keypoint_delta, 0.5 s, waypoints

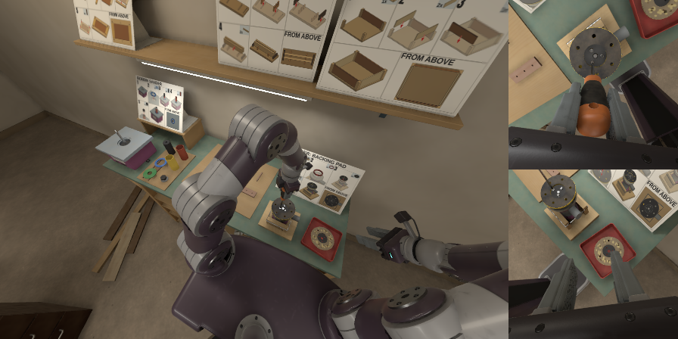R 381 595 171, -29 82 49, 87 1 50, 44. L 133 644 367, 0 100 0, 31 0 -95, 33. Base. Camera 975, 0 80 61, 100 0 0

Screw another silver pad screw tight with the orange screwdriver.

L500507499483500530516500470 B500500500
